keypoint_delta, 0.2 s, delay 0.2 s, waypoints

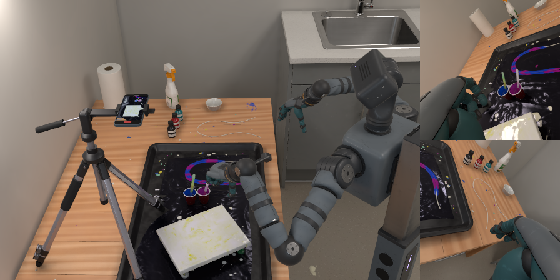R 275 1079 1562, 0 100 0, -67 0 74, 96, tips 15 -12 123, 21 106 124, 4 106 125, -13 107 122, -28 104 102. L -4 1067 1193, -10 99 14, 59 17 -79, 38, tips 16 -8 119, 16 -77 109, 6 -44 74, -10 -40 66, -22 -39 60. Camera 1273, -3 59 81, 100 4 0

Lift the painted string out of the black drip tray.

R576501516502499499502500499 L528523575466489561504485526t502483488i501517499m500500500r500500500l501499500
